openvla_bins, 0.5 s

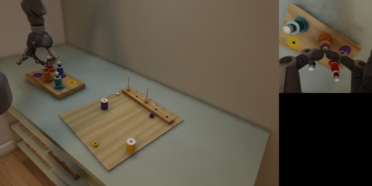R -493 -148 1040, -8 84 54, -99 -14 7, 5, tips 0 -17 158, 30 121 161, 0 11 160, -30 125 157. Base. Camera 606, 8 -84 -53

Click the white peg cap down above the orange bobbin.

127 138 133 128 128 128 0 128 132 128 128 128 128 128 126 128 128 128 128 128 128 128
